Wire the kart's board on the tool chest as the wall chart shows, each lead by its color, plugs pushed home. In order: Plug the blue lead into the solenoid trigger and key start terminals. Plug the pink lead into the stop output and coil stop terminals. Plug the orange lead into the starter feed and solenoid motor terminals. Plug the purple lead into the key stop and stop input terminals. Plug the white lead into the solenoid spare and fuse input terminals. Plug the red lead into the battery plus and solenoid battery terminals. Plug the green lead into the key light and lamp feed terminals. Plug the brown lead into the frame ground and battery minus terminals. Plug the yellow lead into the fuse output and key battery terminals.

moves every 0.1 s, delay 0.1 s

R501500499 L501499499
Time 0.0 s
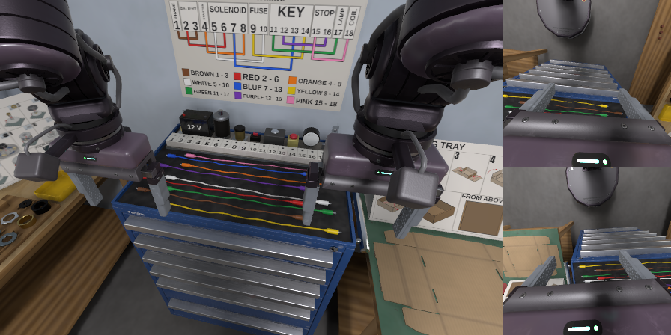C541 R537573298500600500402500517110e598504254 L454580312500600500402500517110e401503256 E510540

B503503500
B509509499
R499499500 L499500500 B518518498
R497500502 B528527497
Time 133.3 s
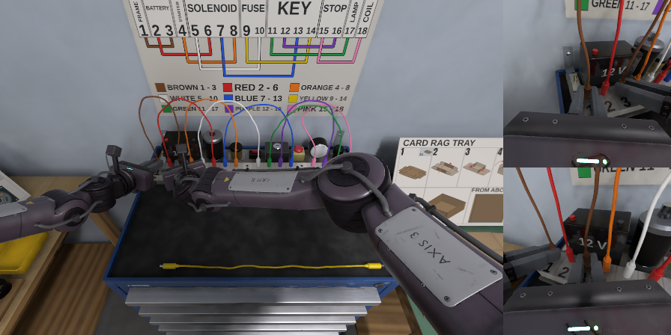C547 R449637381463538585592500539011e540572299 L431637381530538588595500467011e383564266 E500546

hold
hold
hold
R502498497 L501500497
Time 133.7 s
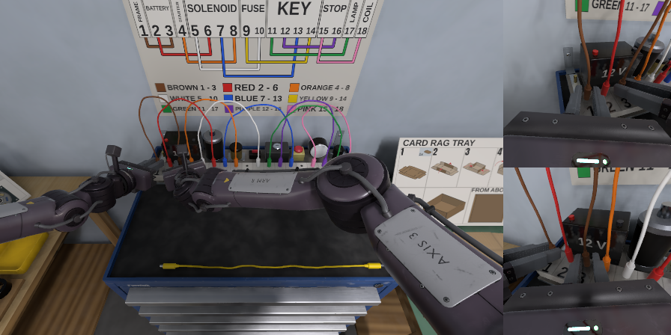C547 R449637381464538585592500539018e540572299 L431636381530537588595500468018e383565265 E500546

R504495491 L499497491
R508493486 L497493485500500501500
R509492482499499499500 L496491483499501502500
R510491483498498496500 L498491483497503504500
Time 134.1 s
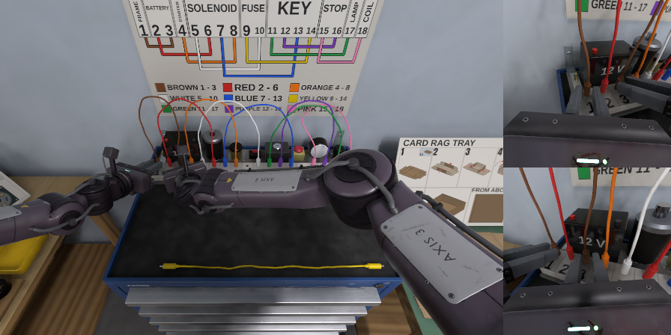C547 R451635377464538585592500539018e546569301 L430635377530538588595500467018e380563260 E500546

R512493484496496493500 L499493483495505507500
R514495483494494491500 L500494483494506509500
R518495482493493490500 L501494482493507509500
R521494482493493490500e520485503 L503494481493507510500
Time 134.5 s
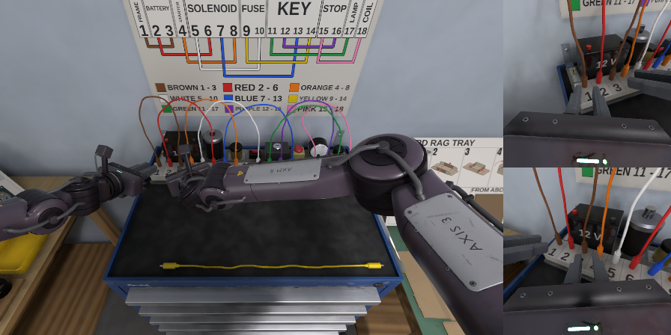C547 R456632370462548579588493546018e555564303 L429632370532548582591508460018e377559254 E500546

R524495481493494490500e519485502 L504494480493507510500
R527495480493494490500e521485502 L505495479493507510500
R530496479493493490500e523484501 L506496479493507510500
R534497478493493490500 L508496478493507510500
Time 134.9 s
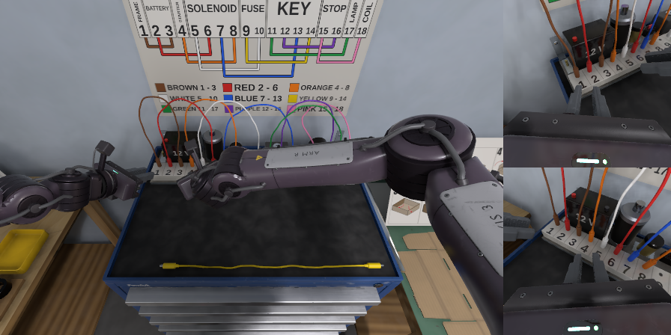C547 R466630362463561570582485556018e565556304 L431630361532561573585516449018e375556249 E500546

R538498477493494489500 L510497477492507510500
R540498476493494489500 L510498476492507510500
R542498475493493490500 L511498476493507510500
R545500474493493490500 L511499475493507510500e503492506
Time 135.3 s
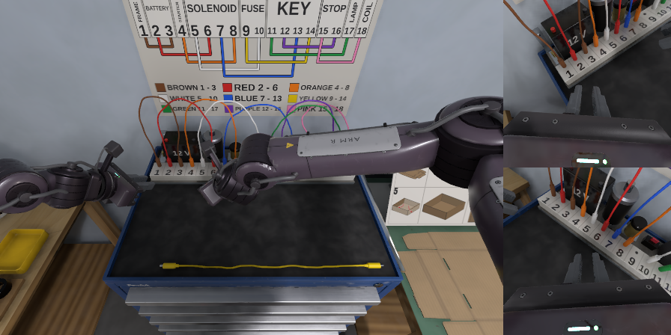C547 R482629352467573560572479566018e578549301 L434629352529573562576522438018e375554248 E500546

R548501474492494489500 L512499474493507510500
R550501474492494489500 L513500474493507510500
R551501473493493490500 L514501473493507510500
R551502473493493490500 L514502473492507510500
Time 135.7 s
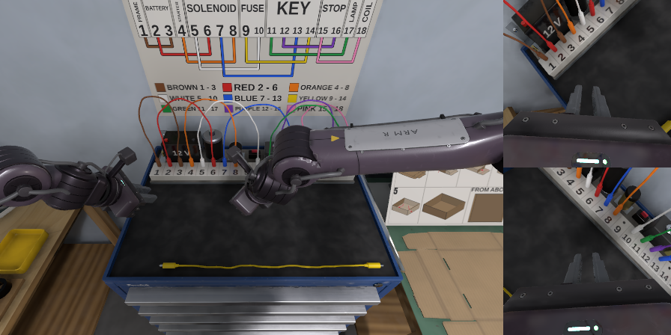C547 R503629341474583549562476575018e593544295 L439629341523583551565526428018e376551251 E500546

R551503473493494489500e528489482 L514502474492507510500
R551504474493494489500e528489480 L513502474493507510500
R551504474493493490500e527492478 L512503474493507510500
R550504475493493490500e525496478 L512504475493507510500
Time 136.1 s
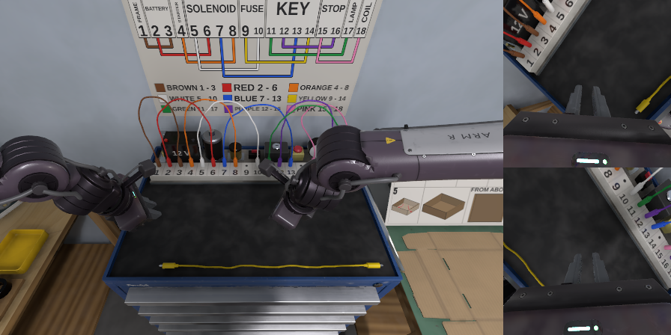C547 R525631330483591538550475583018e606540286 L445631329515591539552526419018e378548259 E500546

R548504476493493489500 L513504477493507510500
R546505477492494489500 L512504477493507510500
R543505478492494490500 L510504479493507510500
R540505479493493490500 L509505480492507510500e521486528
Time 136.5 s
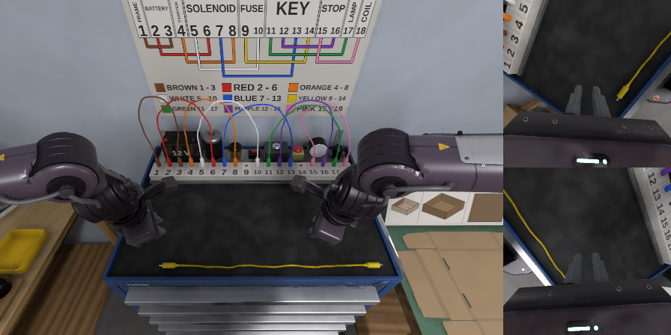C547 R545633320494596527537478590018e615540277 L450633320504596528539524411018e385544270 E500546

R537505482494493489500 L508505481492507510500e523489528
R534506483493494489500 L507504482493507510500e525493527
R530505484493494490500 L506505484493507510500e527491526
R526504486493494490500 L505506486493507510500e530488525
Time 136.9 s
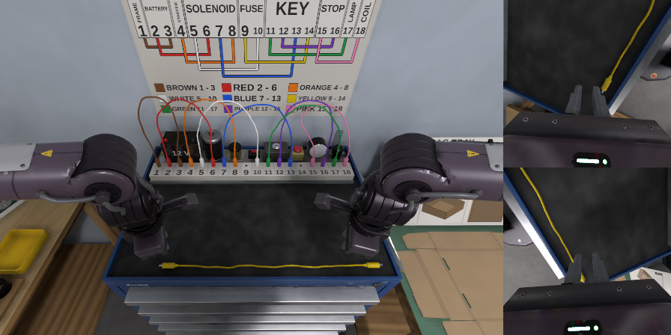C547 R561635313507598517525482595018e618540273 L453635312492598518526519405018e395539281 E500546

R523505488493493489500 L504505488493507510500e532487523
R519505490494493489500 L502504490493507510500e533484520
R515504492494494490500 L501504492493507509500e534484517
R512504493493494490500e482490517 L500504493493507509500e536485515
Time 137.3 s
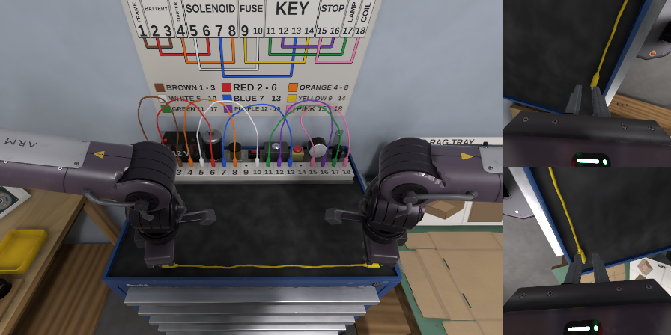C547 R570638308521597508512489599018e615538276 L454638307478597508513511402018e409532290 E500546

R509504494493493490500e475486521 L499504494493507510500e536488514
R506503496494494490500e475490521 L498504496493506510500e533495513
R503503497495495492500e479495517 L498504497495505507500e525498509
R501503498497497495500 L499503498497504504500e518498505
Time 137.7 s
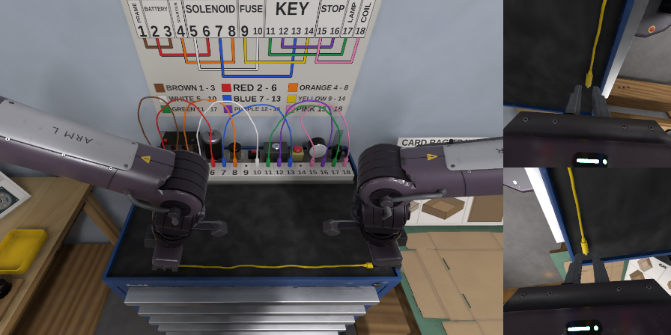C547 R574640306534594501502498600018e605534284 L454640306465594501502502400018e423529295 E500546

R500501499 L499501498499502502500
R500500498500499499500
hold
R499499499500500500500
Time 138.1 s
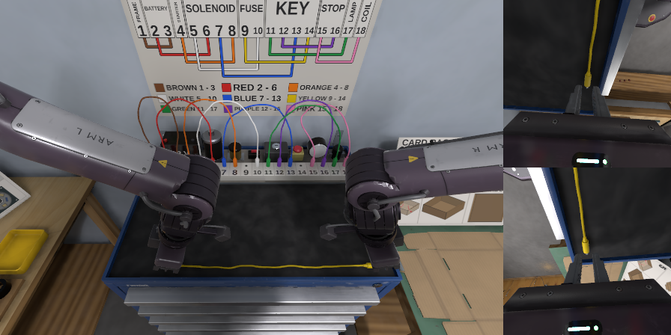C547 R574640306538593501499500600018e604534285 L454640305462593500499500400018e425528295 E500546

hold
hold
R498499499 L499500499
L498500499
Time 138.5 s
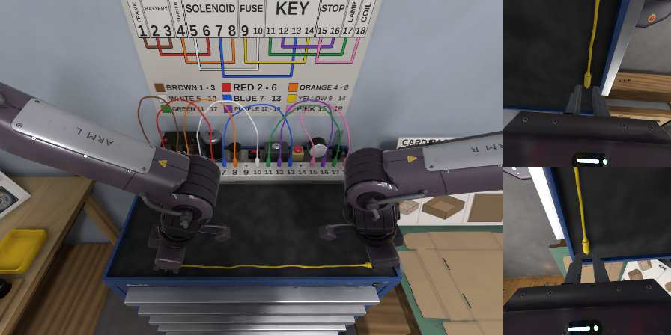C547 R574640306538593500499500600018e604534285 L454640305463593500499500400018e425528295 E500546

R498499499
hold
hold
hold
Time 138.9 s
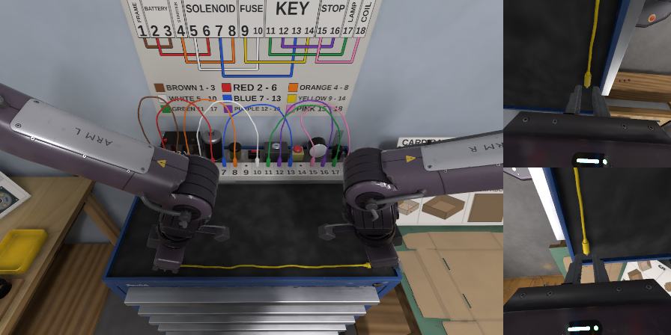C547 R574640306538593500499500600018e603534285 L454641305463593500500500400018e425528295 E500546

R499506498500501500500 L500505499500499500500
R499512498e494504506 L500511499
R499513498 L500513499500499500500
R500511499 L500512499
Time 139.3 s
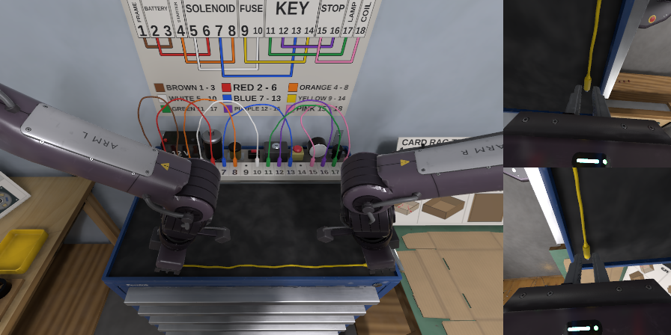C547 R574644306538593500500500600018e602535287 L454644305463593500501500400018e426531297 E500546

R500509499 L499509499
R500506498 L499506498
R499504498 L500504498
R499503499 L500503499
